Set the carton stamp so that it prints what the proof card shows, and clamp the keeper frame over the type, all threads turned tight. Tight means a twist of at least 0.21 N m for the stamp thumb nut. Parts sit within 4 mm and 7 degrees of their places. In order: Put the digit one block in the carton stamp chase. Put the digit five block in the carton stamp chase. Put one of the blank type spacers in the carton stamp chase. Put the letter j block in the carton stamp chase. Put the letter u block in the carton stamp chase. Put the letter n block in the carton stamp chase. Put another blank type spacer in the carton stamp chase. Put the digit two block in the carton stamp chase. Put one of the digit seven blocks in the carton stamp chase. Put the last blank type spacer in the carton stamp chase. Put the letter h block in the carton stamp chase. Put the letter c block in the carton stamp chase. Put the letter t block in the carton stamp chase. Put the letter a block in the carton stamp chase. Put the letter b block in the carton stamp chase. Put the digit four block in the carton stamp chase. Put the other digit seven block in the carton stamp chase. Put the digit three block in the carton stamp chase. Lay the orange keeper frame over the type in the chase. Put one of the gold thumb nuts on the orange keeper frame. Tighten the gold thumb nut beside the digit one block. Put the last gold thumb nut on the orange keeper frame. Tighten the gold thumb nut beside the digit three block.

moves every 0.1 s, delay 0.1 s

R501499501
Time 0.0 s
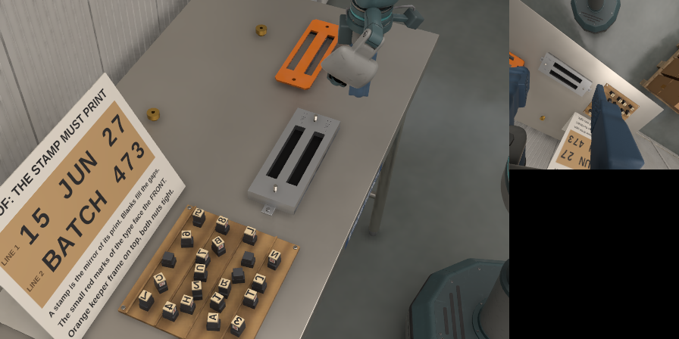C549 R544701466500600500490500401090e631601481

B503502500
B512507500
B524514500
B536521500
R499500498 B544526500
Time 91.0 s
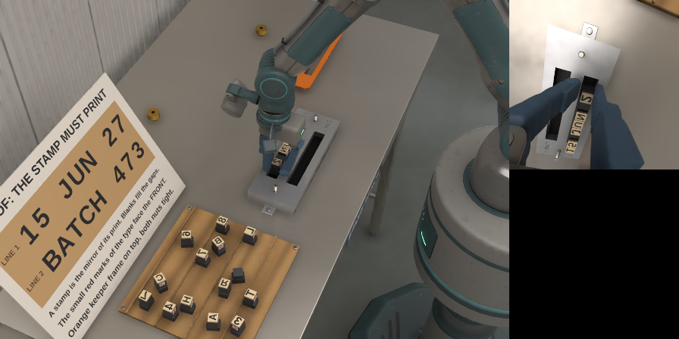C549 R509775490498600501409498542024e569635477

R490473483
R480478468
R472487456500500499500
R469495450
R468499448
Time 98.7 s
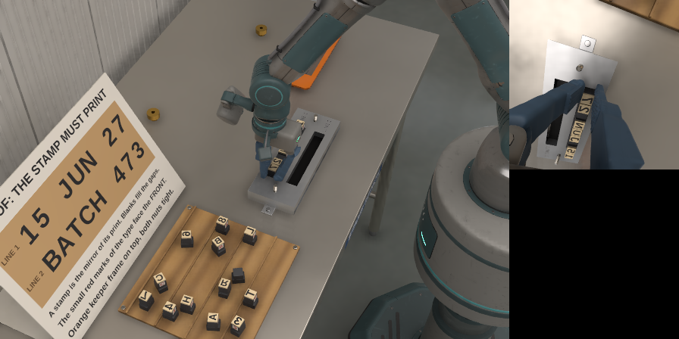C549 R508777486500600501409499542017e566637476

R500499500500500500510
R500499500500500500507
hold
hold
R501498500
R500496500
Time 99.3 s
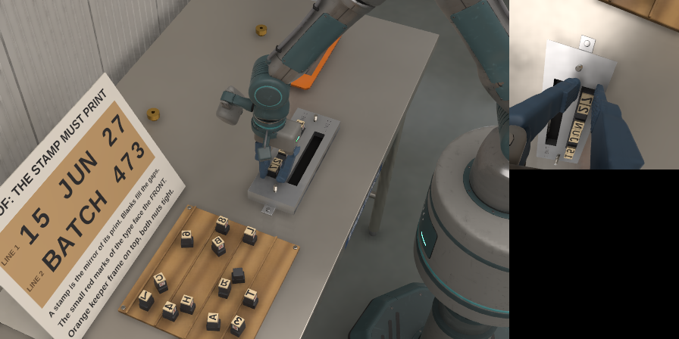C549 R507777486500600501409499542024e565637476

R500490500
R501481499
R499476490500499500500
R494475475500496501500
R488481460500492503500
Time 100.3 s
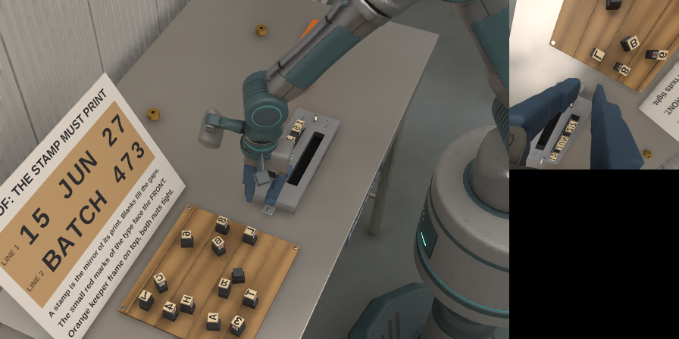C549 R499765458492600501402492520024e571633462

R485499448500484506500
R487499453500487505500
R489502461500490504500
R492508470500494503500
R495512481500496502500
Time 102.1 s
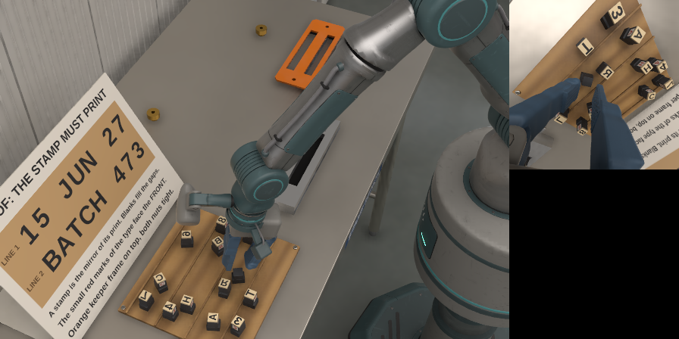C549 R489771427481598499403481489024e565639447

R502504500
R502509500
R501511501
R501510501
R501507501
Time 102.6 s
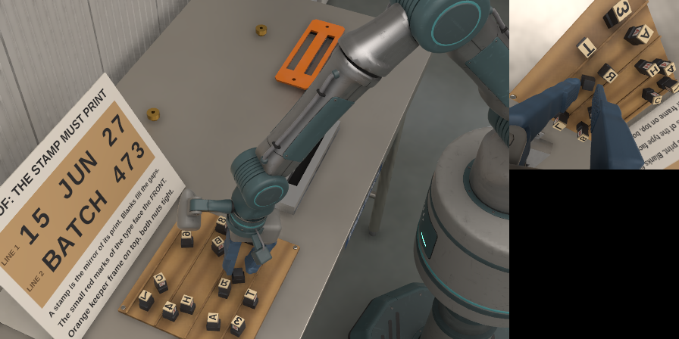C549 R489776427481598499402481489024e563641447

R502504501
R502502501
R502501501499500500488
hold
hold
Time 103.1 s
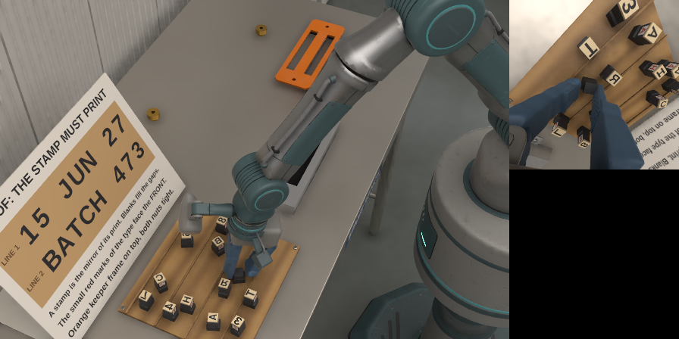C549 R489778427481598498402481489018e561642446

hold
R501496501
R501486501
R502474502
R507465512500502500500
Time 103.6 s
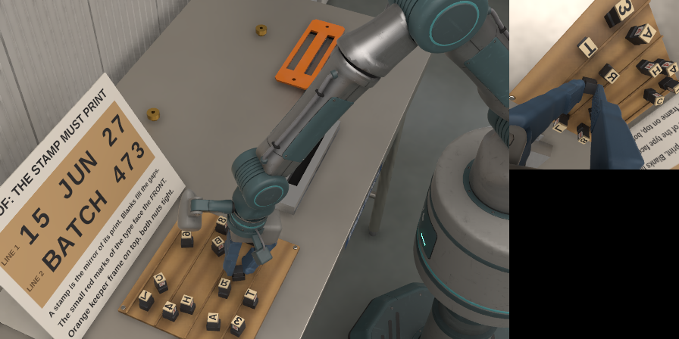C549 R489773427481598498402480490017e565639447

R513464525500504500500
R520477541500506500500
R524492553501509500500
R526499558501513501500
R527499558501515501500
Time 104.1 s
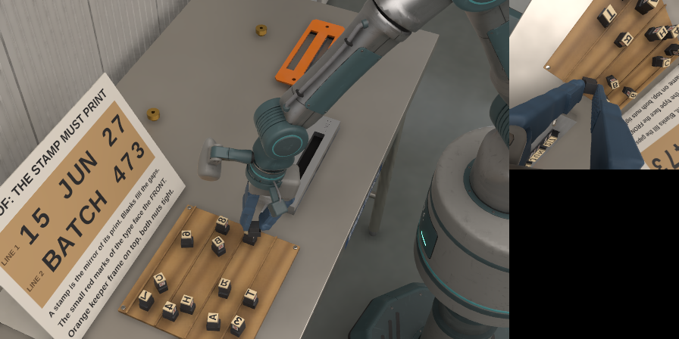C549 R500763449479598500402479504017e577629459

R528499558501516500500
R528499559501516500500
R527499559501516501500
R527499557501515501500
R526499554501512500500
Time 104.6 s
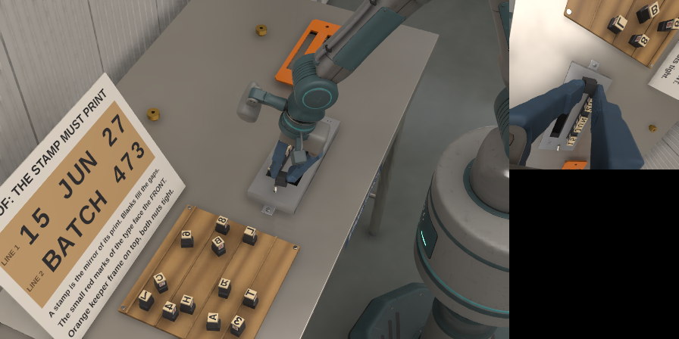C549 R515763480478597506408478532017e587625470

R523501549501509500500
R517507538502507500500
R513514526502505500500
R507517513
R503515504
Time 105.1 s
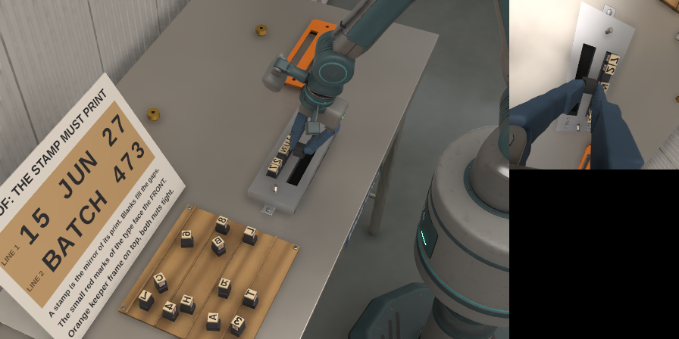C549 R523768498479597509412477541017e586625477

R501508500
R501502499500500500500
R501499500
R501499500
hold
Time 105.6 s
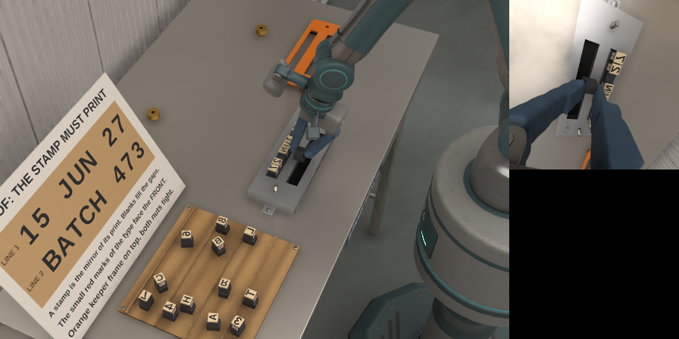C549 R523770498479597510412477541017e584626478

R505501498
R508503496
R506503497
R502503499500500499500
R501504500
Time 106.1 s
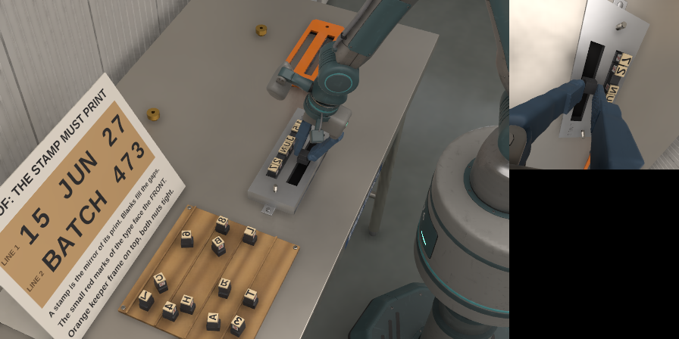C549 R525772497480597510412478541017e583627478

R500504500
R500504499
R501506499
R501507500
R501505500
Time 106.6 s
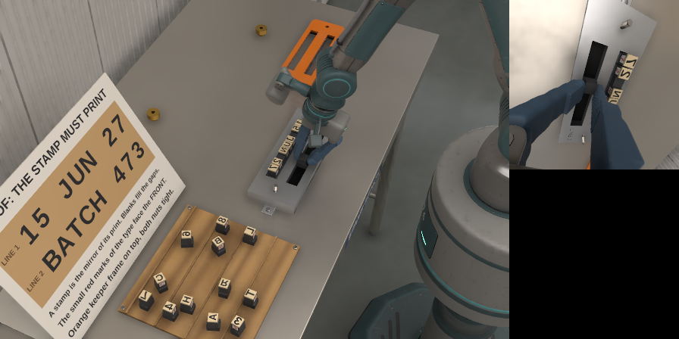C549 R525775497480598510412478541017e581628479

R501502500
hold
hold
R501499499
hold
hold
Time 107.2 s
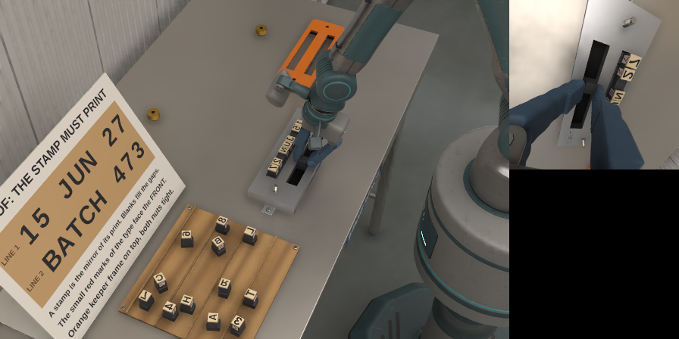C549 R525777497480598510412478541017e579629479

hold
hold
R501499499
hold
R501499499
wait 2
R501499499500500501510
R501499500500500501507
hold
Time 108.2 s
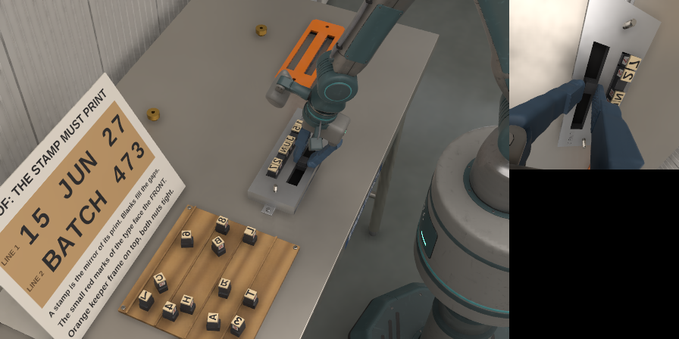C549 R525777497480597509412477541017e579629479

hold
R501500499
hold
R501499499
R501498499
R500491500
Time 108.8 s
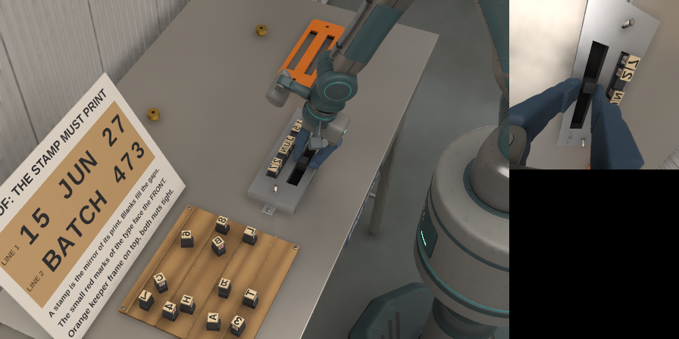C549 R525776497480597510412477541024e579629479

R500481500
R496474491500500499500
R487473477500499499500
R476480464500499498500
R471491455499499497500
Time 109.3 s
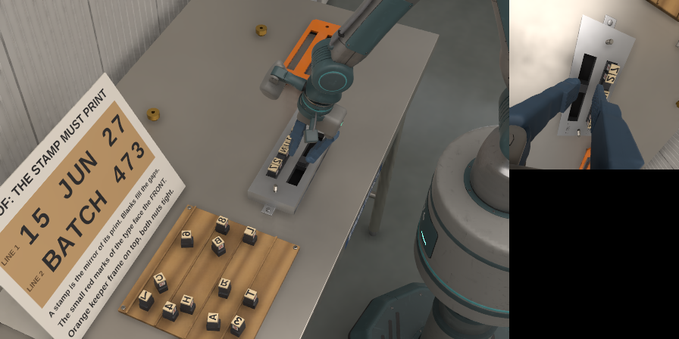C549 R521766491480598510411478541024e586625475

R469498451498498497500
R468500450498498497500
R469500450498498497500
R469499450498498496500
R469499450497498496500
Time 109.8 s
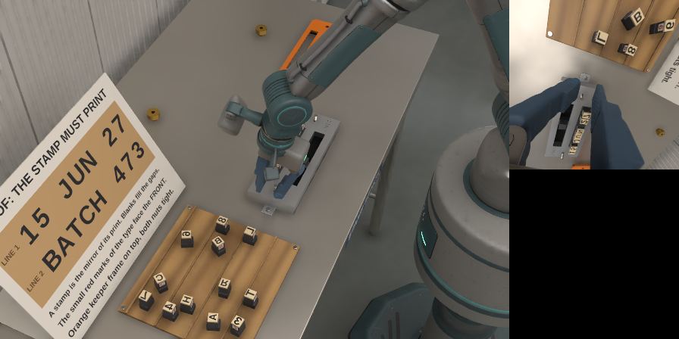C549 R503765465487599507409485538024e576629464

R468500450497498496500
R468500451497497496500
R469499451497497496500
R469499451497498497500
R469499452497499497500
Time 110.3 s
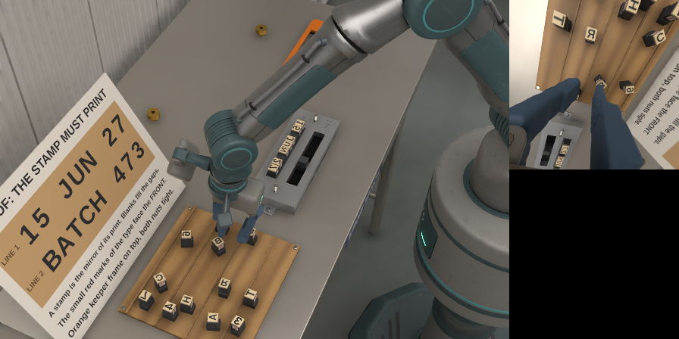C549 R483765435496600503406495535024e560642450

R470499454498499497500
R472499458498498498500
R477502465
R483508474
R490512484499500500500
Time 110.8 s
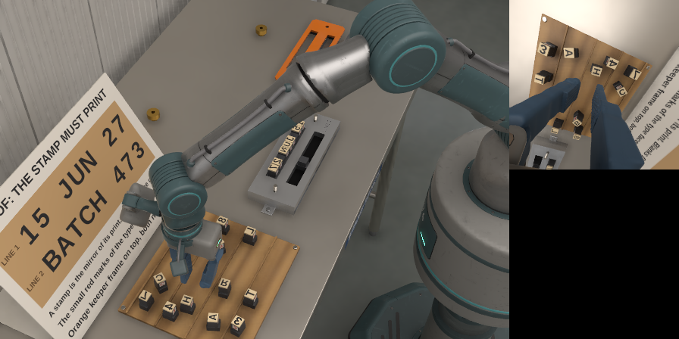C549 R470766415500600501406500533024e550654441

R495513493
R499509499
hold
R501499501
hold
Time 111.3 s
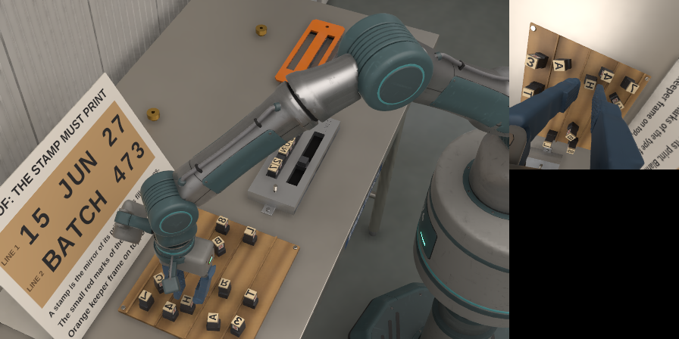C549 R468771412500600501405500533024e547660438

hold
hold
hold
R502498502
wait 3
R501504501
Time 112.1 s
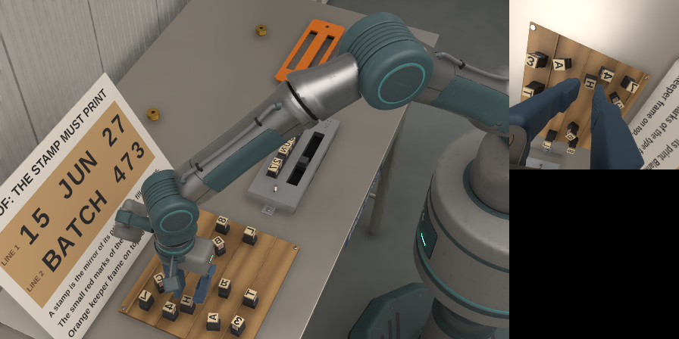C549 R468771412500600500406500533024e547660439

R500510501
R500512501
R501510501
R502507501
R502504501
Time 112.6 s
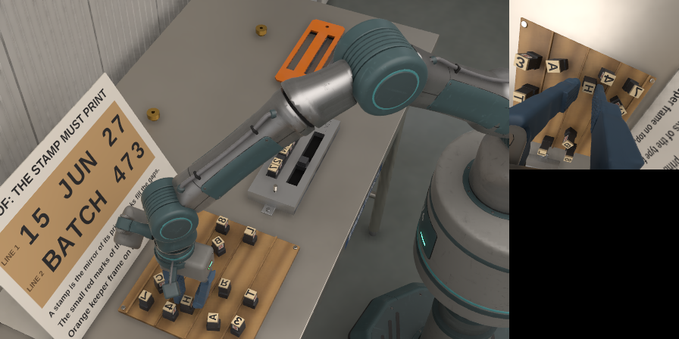C549 R468777412500600500406500533024e545663438

R502502500
R502500500499500500488
hold
hold
R501499501
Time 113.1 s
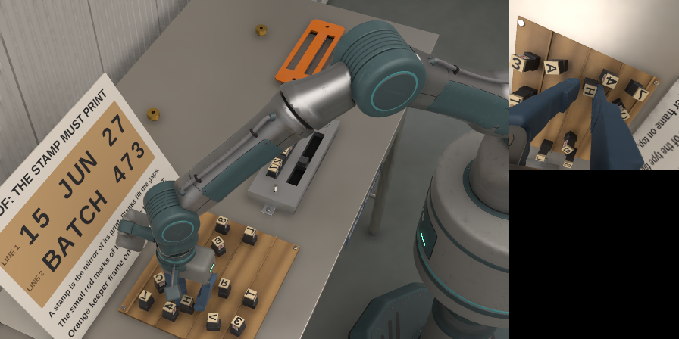C549 R468778412500600500406500533017e545663438

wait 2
R501497501
R501486501
R503473503
R509464512
R516464524
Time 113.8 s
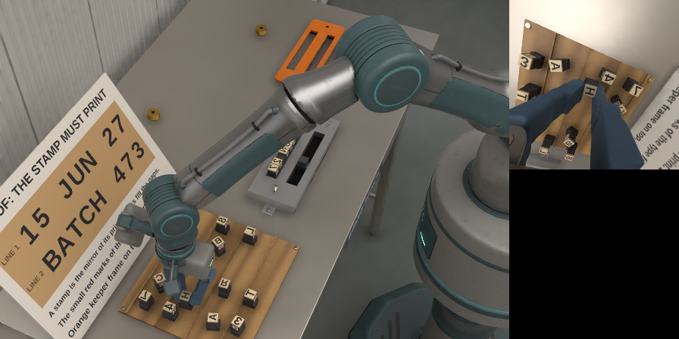C549 R468773412500600500406500533017e547660439

R525476539500501500500
R531491550
R534499554501502500500
R535499554
R535499554501502499500
